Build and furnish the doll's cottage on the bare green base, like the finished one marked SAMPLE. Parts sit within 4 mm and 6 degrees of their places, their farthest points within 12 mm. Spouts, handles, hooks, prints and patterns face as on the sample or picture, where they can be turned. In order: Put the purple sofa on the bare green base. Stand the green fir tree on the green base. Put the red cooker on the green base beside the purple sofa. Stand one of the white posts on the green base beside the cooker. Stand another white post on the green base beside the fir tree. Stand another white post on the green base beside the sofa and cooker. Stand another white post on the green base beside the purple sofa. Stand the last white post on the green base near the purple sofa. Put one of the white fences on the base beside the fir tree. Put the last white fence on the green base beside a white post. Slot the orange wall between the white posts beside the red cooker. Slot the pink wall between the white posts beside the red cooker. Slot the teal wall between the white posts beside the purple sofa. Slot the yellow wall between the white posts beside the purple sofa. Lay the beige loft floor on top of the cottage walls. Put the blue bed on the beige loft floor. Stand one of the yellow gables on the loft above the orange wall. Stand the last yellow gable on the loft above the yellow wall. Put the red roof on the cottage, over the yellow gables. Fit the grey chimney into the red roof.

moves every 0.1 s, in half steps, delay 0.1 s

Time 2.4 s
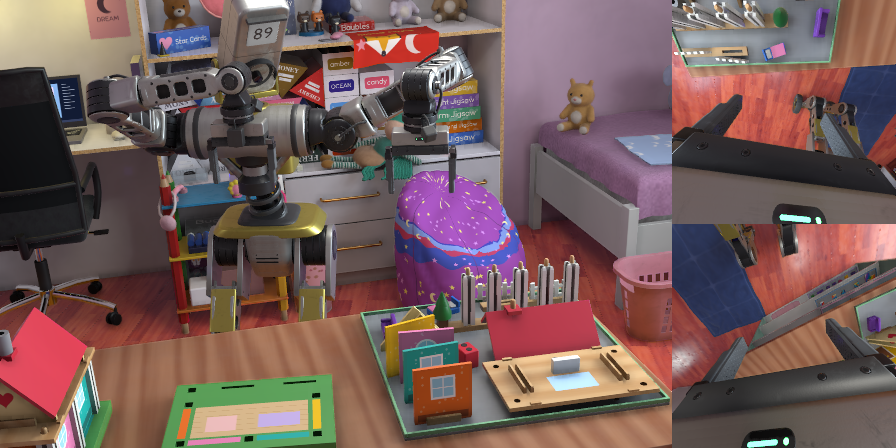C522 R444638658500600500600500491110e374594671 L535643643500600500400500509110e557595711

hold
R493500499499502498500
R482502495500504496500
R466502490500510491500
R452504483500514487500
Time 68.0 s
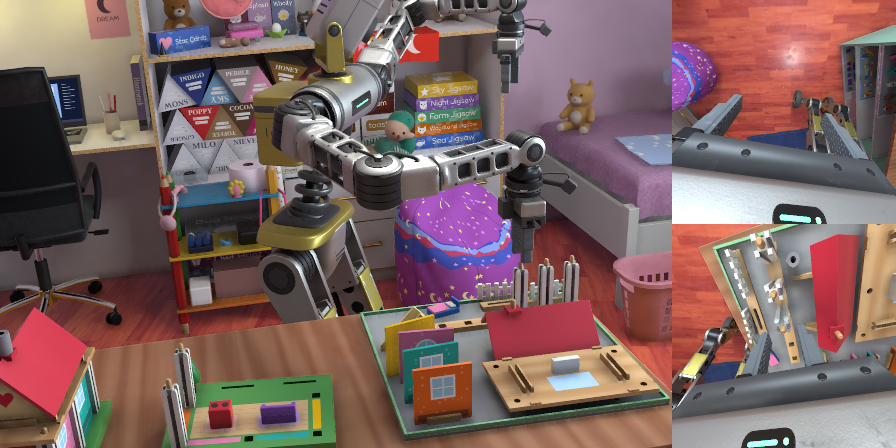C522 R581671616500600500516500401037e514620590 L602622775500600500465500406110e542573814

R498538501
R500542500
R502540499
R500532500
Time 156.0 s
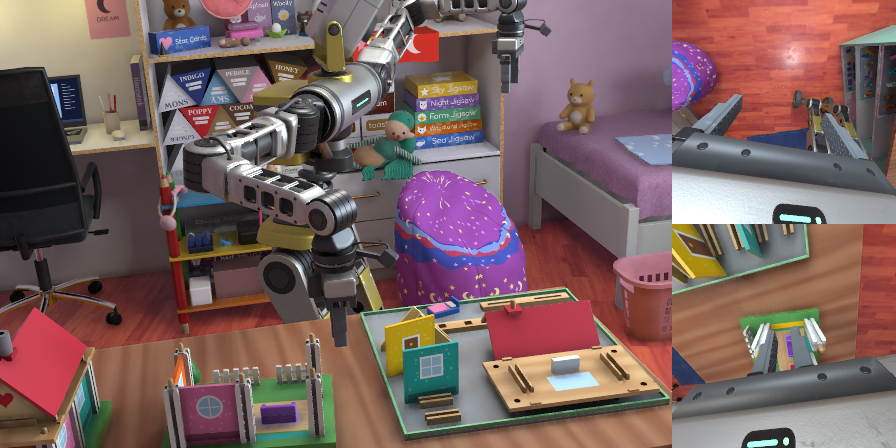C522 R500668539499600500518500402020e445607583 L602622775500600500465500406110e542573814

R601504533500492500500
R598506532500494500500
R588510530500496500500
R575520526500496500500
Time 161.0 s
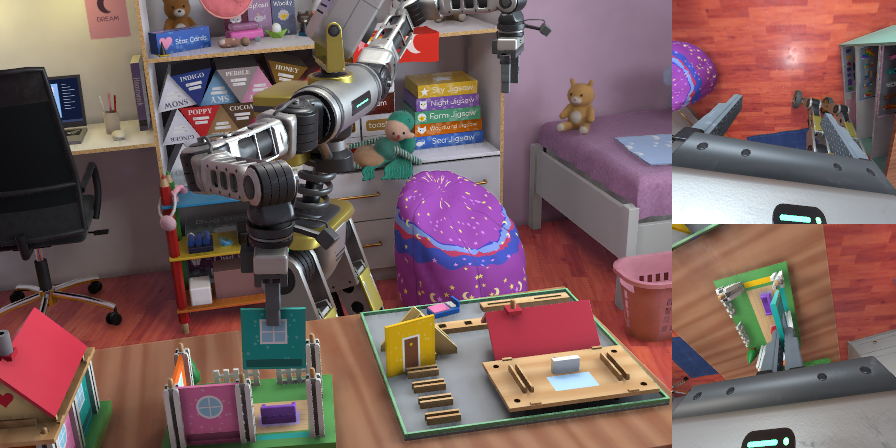C522 R471651522494600500507500400005e440606585 L602622775500600500465500406110e542573814

hold
hold
R502506499
R502510499
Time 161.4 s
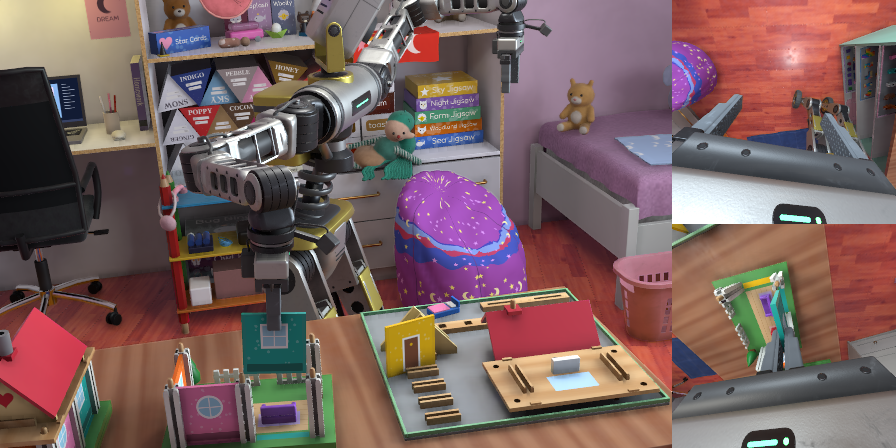C522 R471652522494600499507500400005e440606585 L602622775500600500465500406110e542573814

R502512499
R502512499
hold
R503504501501502497500
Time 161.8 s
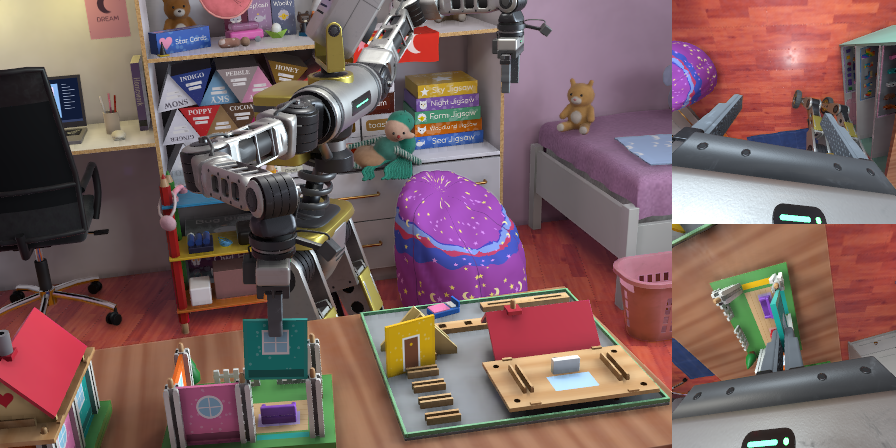C522 R471654522494600500507500400005e440606585 L602622775500600500465500406110e542573814

R500504500500502496500
R496506500501500493500
R496504500
R497502499499500498500
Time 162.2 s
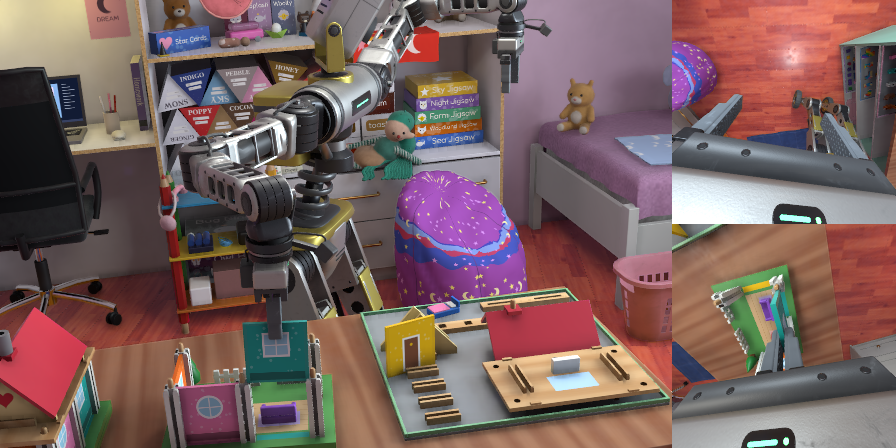C522 R471655522498600500506500400005e439606585 L602622775500600500465500406110e542573814

hold
hold
R498512501501500497500
R496528500502500495500
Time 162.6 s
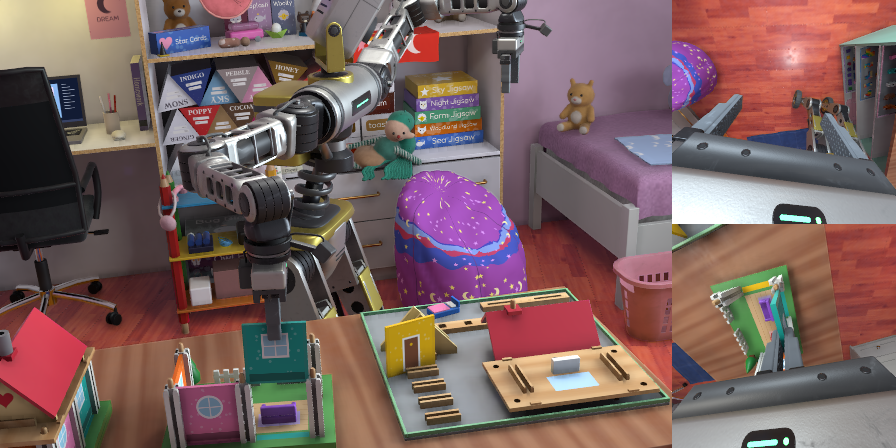C522 R471657522498600500506500400005e439606586 L602622775500600500465500406110e542573814

R497544499
R500556500499500498500
R500564500
R500566500
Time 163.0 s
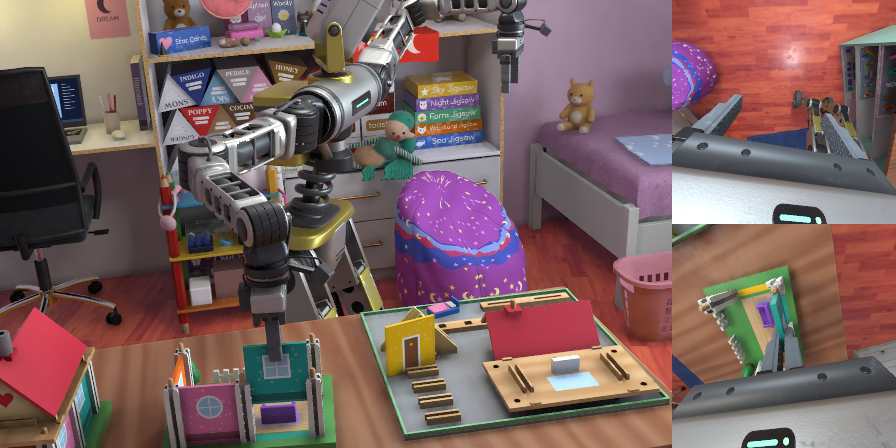C522 R470668522500600500506500400005e438606586 L602622775500600500465500406110e542573814

R500562500
R500552500
R500536500
R500522500
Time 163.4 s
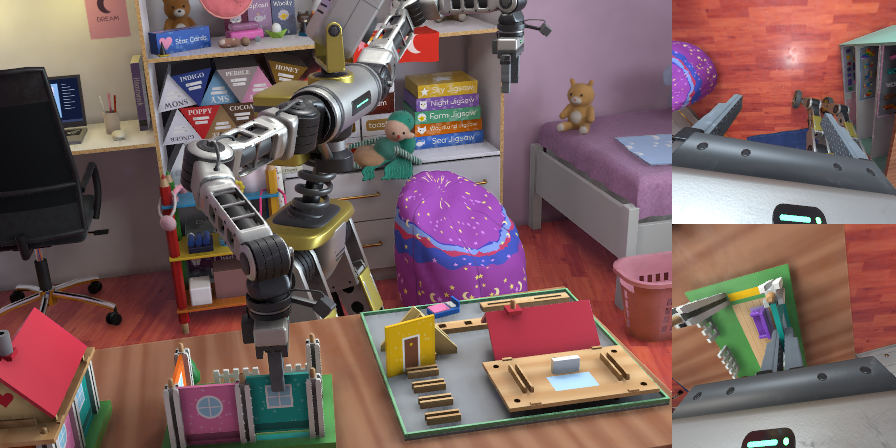C522 R470680522500600500506500400005e440607585 L602622775500600500465500406110e542573814

R500510500
R500504500
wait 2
R500500500
hold
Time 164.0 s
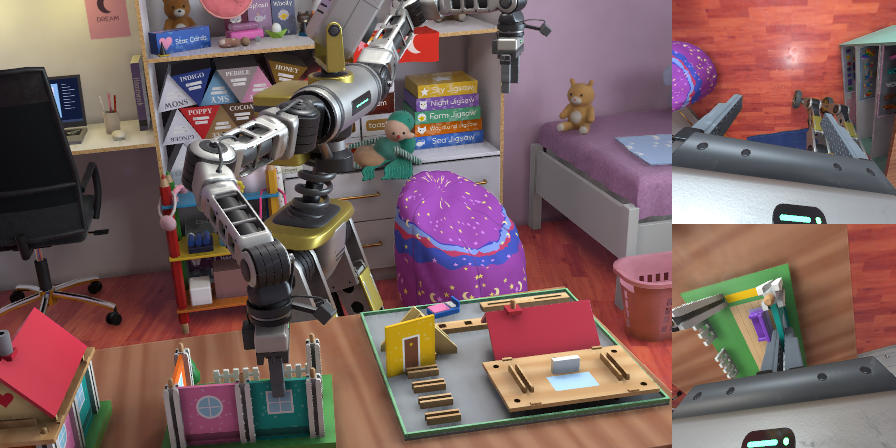C522 R470681522500600500506500400005e441607585 L602622775500600500465500406110e542573814

hold
hold
R500502500500500500515
hold
hold
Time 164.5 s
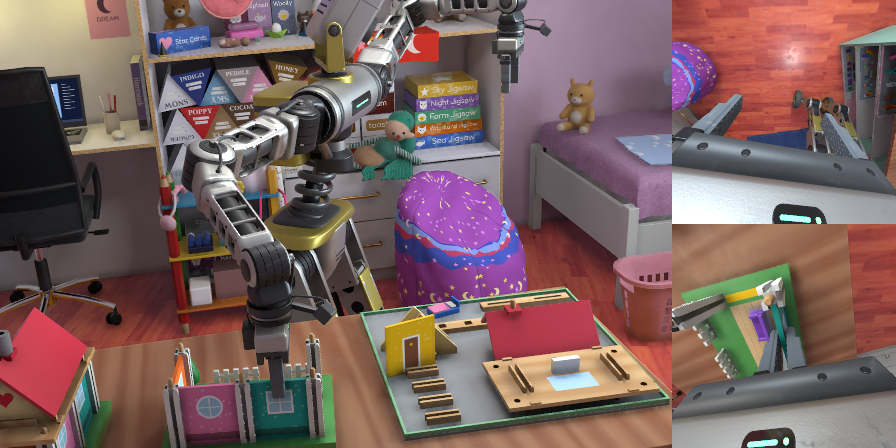C522 R470681522500600500506500400020e441607585 L602622775500600500465500406110e542573814

hold
R500496500
R500490500
R500482500
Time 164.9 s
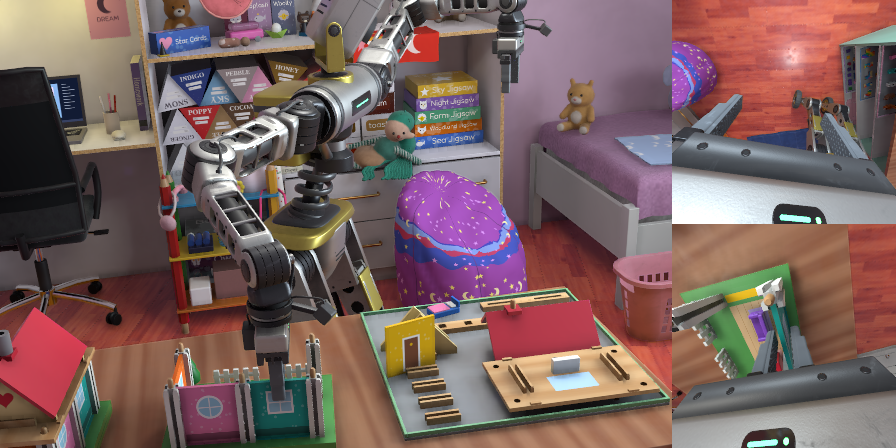C522 R470681522500600500506500400020e441607585 L602622775500600500465500406110e542573814

R500468500
R500456500
R500448500
R500450500
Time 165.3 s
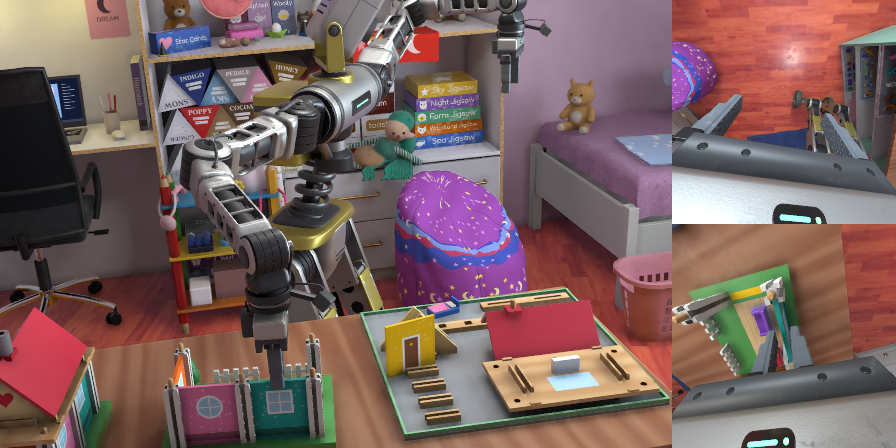C522 R470673522500600500506500400020e439606586 L602622775500600500465500406110e542573814

R500462500
R500476500
hold
hold
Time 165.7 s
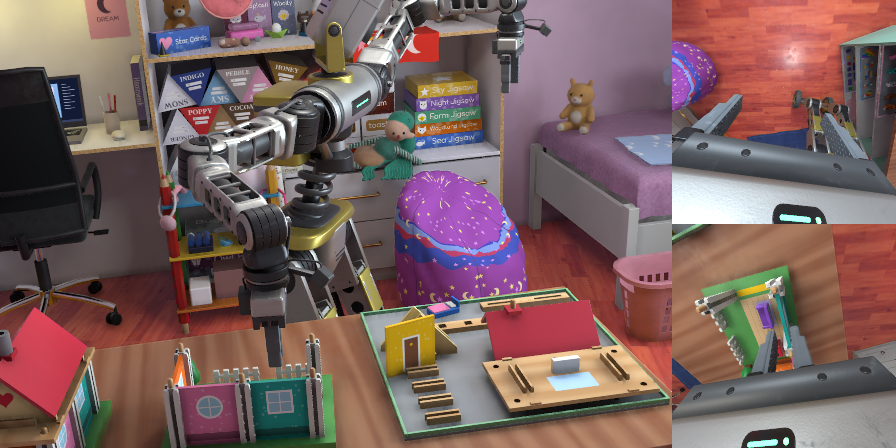C522 R470665522500600500506500400020e438606586 L602622775500600500465500406110e542573814

hold
B500500503
B500500516
B500500533
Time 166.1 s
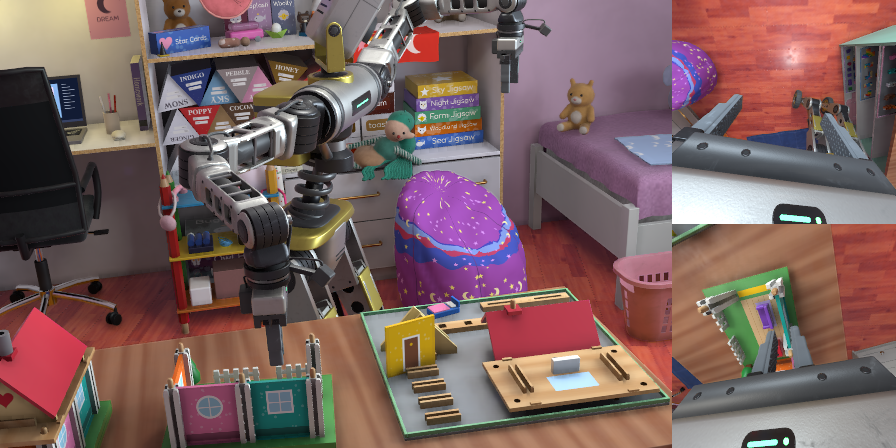C522 R474665521500600500508500400020e440606585 L601621777500600500467500406110e540573816

R503500501 L499500503 B500500544
R503498501 B500500542
B500500529
hold
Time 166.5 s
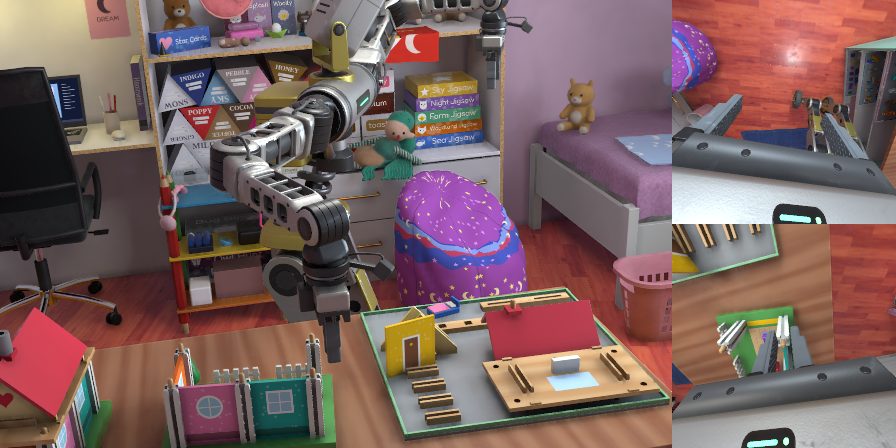C522 R496665522500600500520500402020e455606581 L592622791500600500478500402110e527573822

R497502499 L501500497
hold
hold
hold
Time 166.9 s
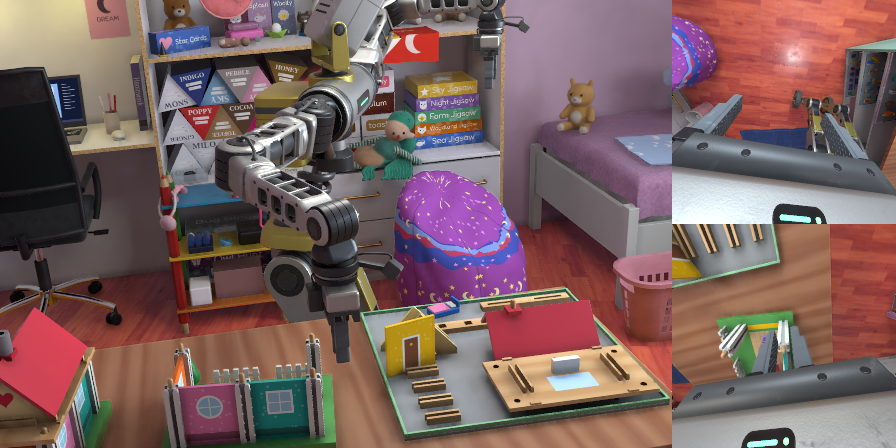C522 R496665522500600500520500402020e455606581 L592622791500600500478500402110e527573822

R509502518500498500500
R519502535500496500500
R532504556500494500500
R541504571500490500500
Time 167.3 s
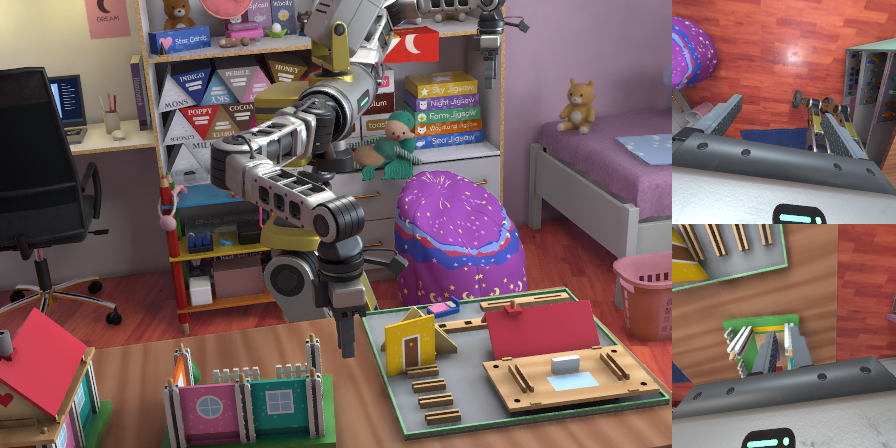C522 R500666529500600500522500403020e452605583 L592622791500600500478500402110e527573822

R546506586500488500500
R550506594500488500500
R554506596502488499500e491500504
R554506596502488499500e504504498
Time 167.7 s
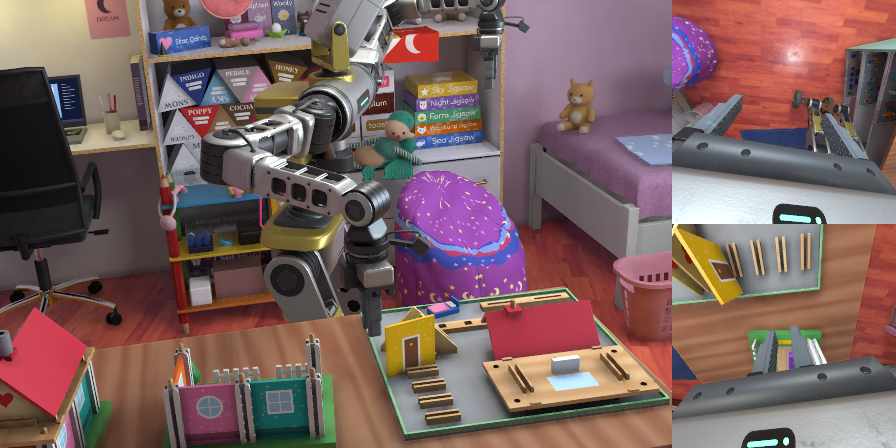C522 R510667549500600499531499405020e448603585 L592622791500600500478500402110e527573822

R553508594500488500500e511504495
R548508590500490500500e516506492
R542514577502490499500
R535524563503492501500
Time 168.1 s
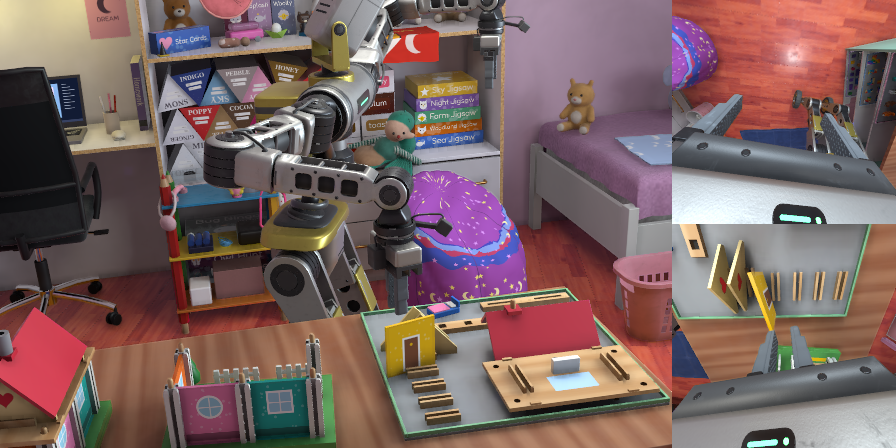C522 R521669568500600499539499408020e451604583 L592622791500600500478500402110e527573822

R521530539
R511530519500498500500
R504520507
R501510502
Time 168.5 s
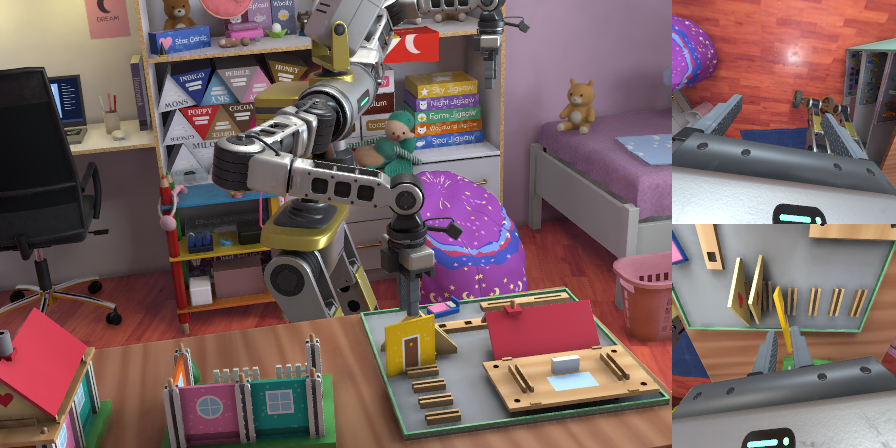C522 R524675574500600500541500409020e454605582 L592622791500600500478500402110e527573822

hold
hold
hold
R499508498502500499500
R499520498
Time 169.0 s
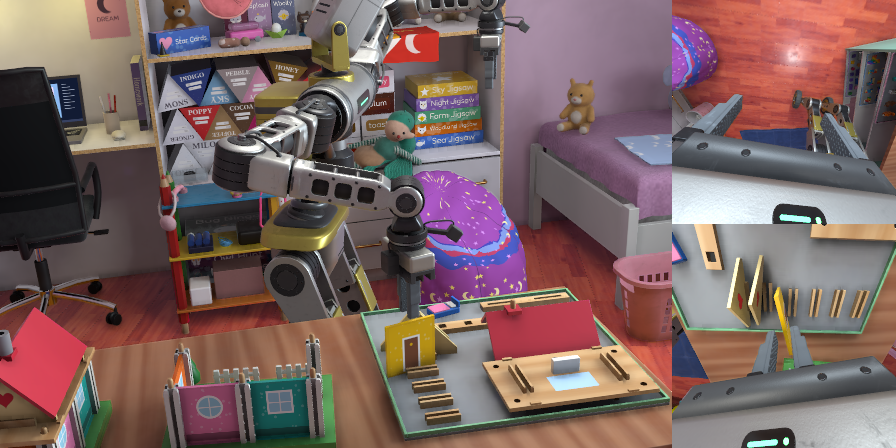C522 R524676573500600500541500409020e454605582 L592622791500600500478500402110e527573822

R499532498
R500538500
R500534500
R500524500
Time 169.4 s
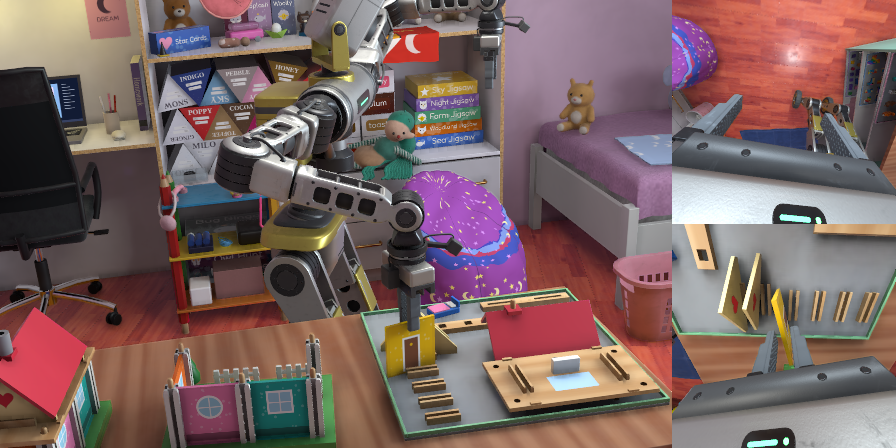C522 R524683573500600501541500409020e456605581 L592622791500600500478500402110e527573822

hold
hold
R500500500
R500500500500500500480
hold
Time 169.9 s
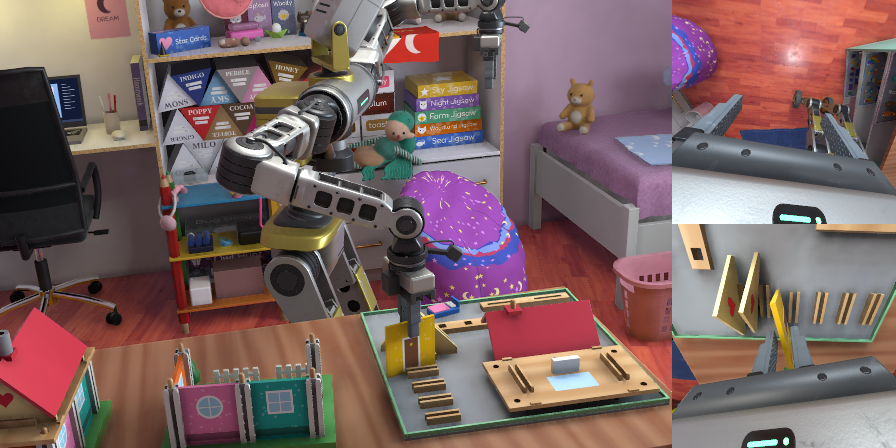C522 R524685573500600500541500409020e457605581 L592622791500600500478500402110e527573822

hold
hold
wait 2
R500484500
R499466498500498500500
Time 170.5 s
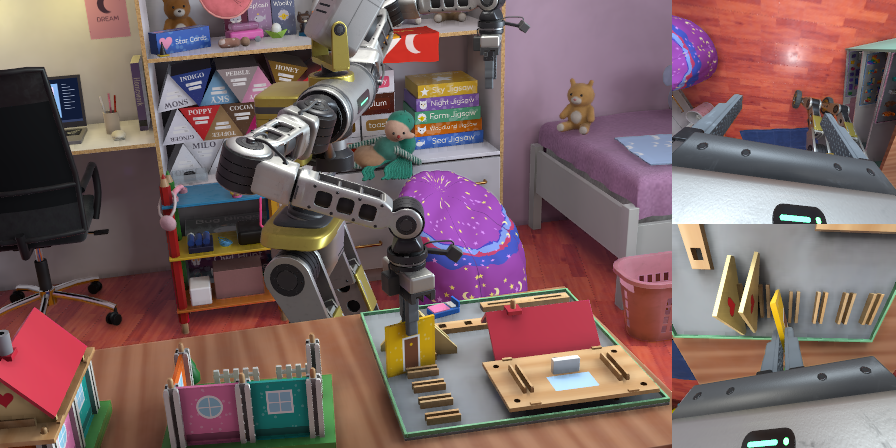C522 R524685573500600500541500409005e456605581 L592622791500600500478500402110e527573822

R495448494500494500500
R486440489500488500500
R474446479500480500500
R465458468499470503500e469498513
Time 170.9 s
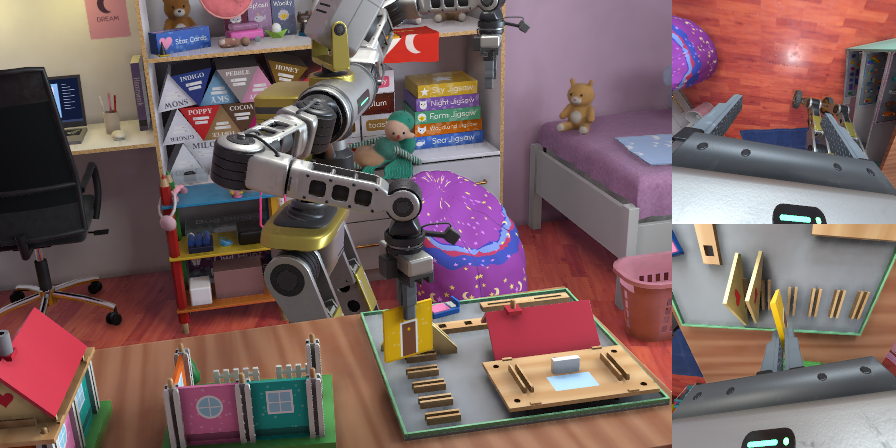C522 R523675572500600500545500411005e453604582 L592622791500600500478500402110e527573822

R459464462499466503500
R457468461498464501500
R456468464498464501500
R457468463499464503500
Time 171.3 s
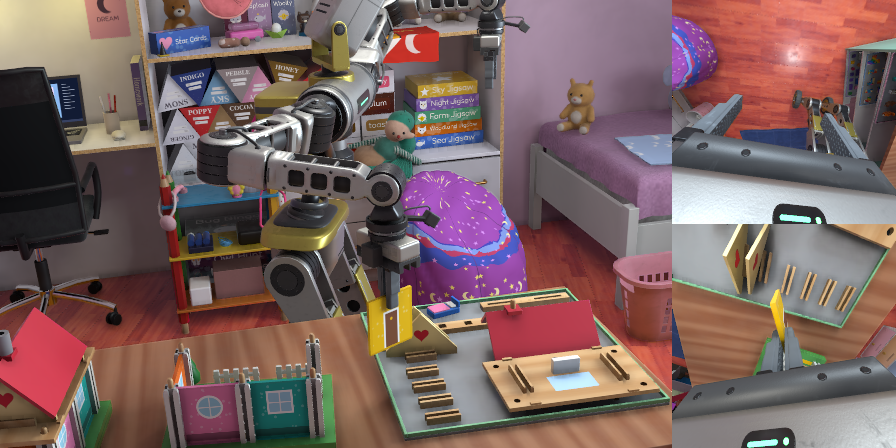C522 R513665564499600499568500427005e444602587 L592622791500600500478500402110e527573822

R458468460499464503500
R457468463498464501500
R457466463498462501500
R457466463498462501500e483504511
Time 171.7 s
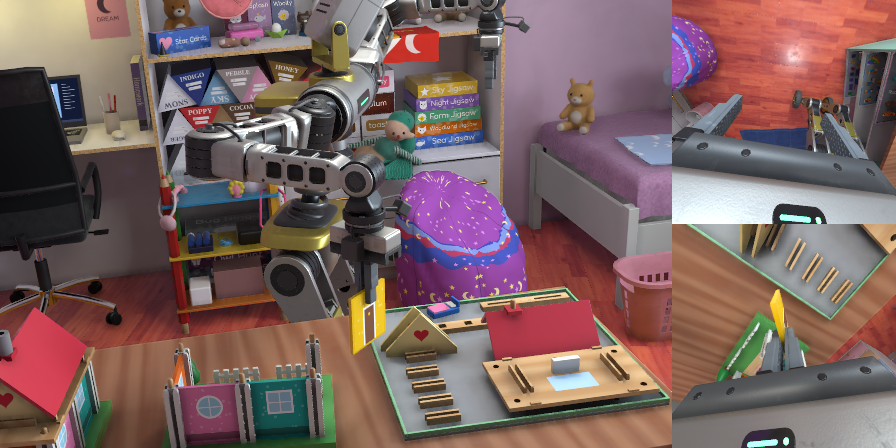C522 R504658555499600498585500448005e440601590 L592622791500600500478500402110e527573822

R459468462498464501500
R457470461498464501500
R457468461498464501500
R457466463498464501500
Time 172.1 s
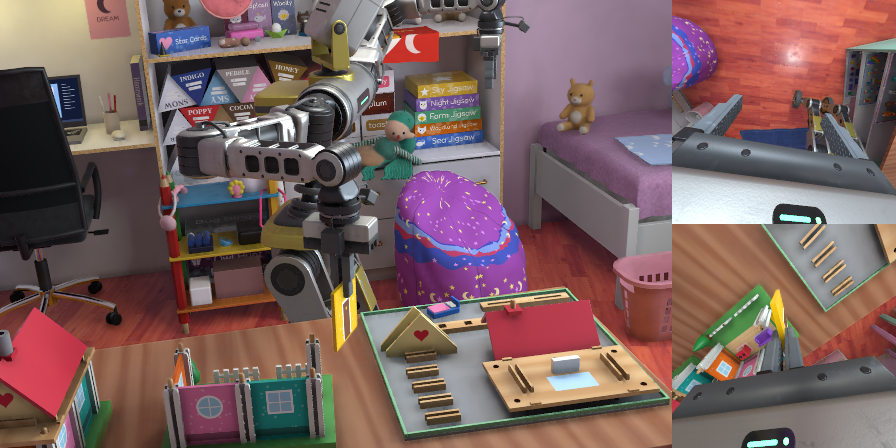C522 R494651547499600497596500473005e436601592 L592622791500600500478500402110e527573822

R458468465496464502500
R463474465496466500500
R468494471498472501500
R473516477500478500500
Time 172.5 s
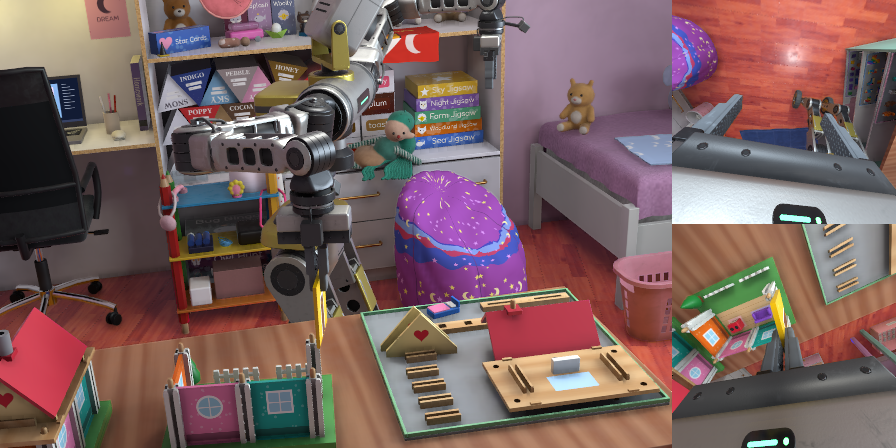C522 R486645539500600495600500498005e435600593 L592622791500600500478500402110e527573822

R485528487500486500500
R496530495
R500520500e498510501
R500510500
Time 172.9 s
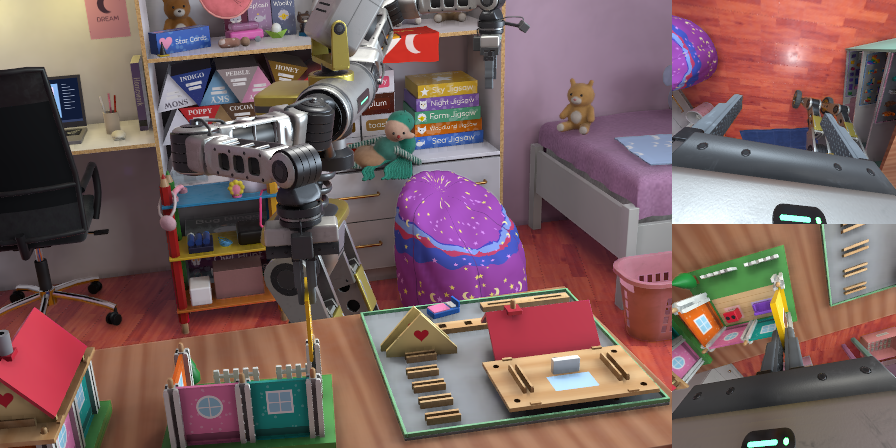C522 R483650537501600495600500507005e434601593 L592622791500600500478500402110e527573822

hold
hold
hold
R503506501498500501500
R503512501
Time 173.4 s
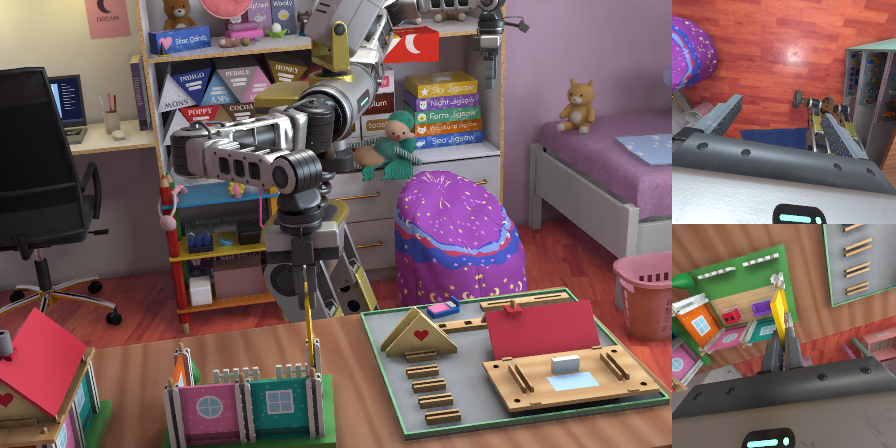C522 R483652537501600495600500507005e434602593 L592622791500600500478500402110e527573822

R501512502
R500510500
R501506502
R501504502
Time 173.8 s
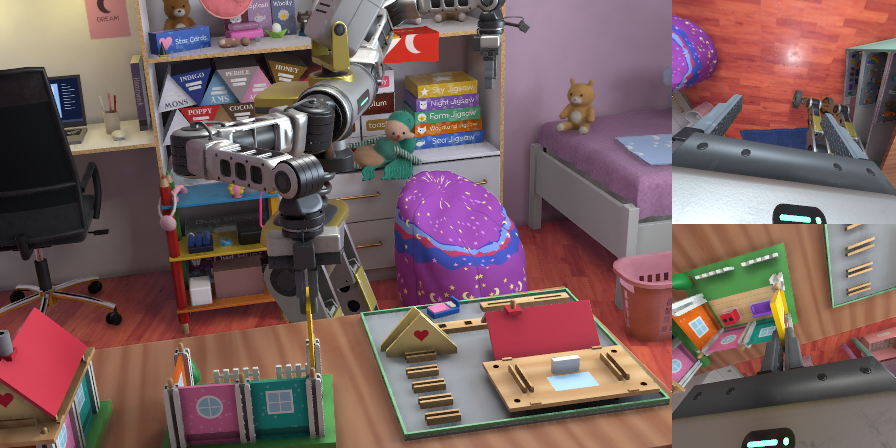C522 R483654537500600494600500507005e434602594 L592622791500600500478500402110e527573822

R500506500502502499500
R500508496506500499500
R501506497507500501500
hold
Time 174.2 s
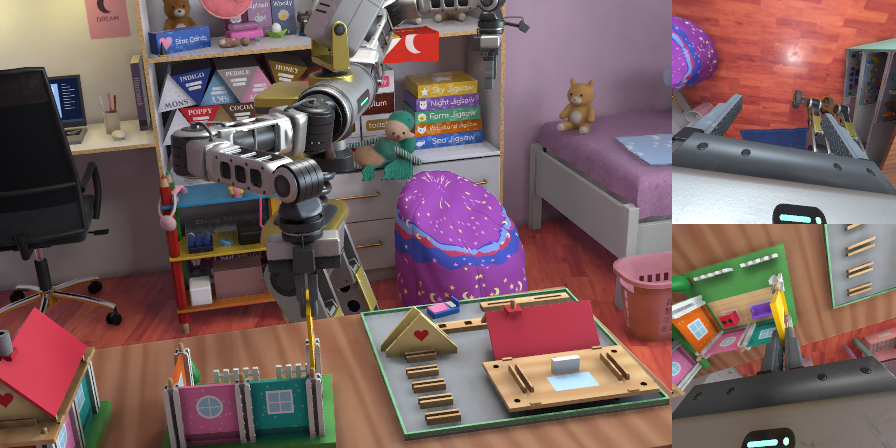C522 R483655537501600497600500507005e435602593 L592622791500600500478500402110e527573822

R500498500500500500500
hold
R500502500
R501514497503500501500
